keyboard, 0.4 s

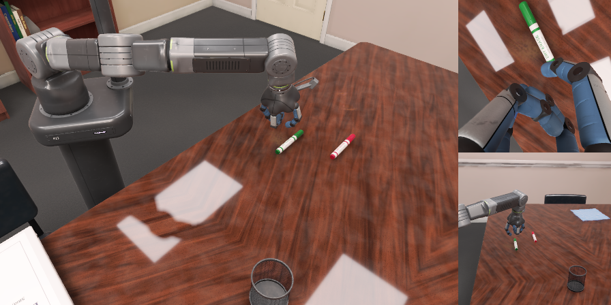R 147 610 779, 13 96 26, -45 29 -84, 0, tips 0 27 96, 22 0 147, 0 -6 116, -22 0 147. Camera 722, 0 69 73, 100 0 0

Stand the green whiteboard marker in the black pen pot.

> d5 f20 s3 i1 e8 l1 middle 0 1 -1
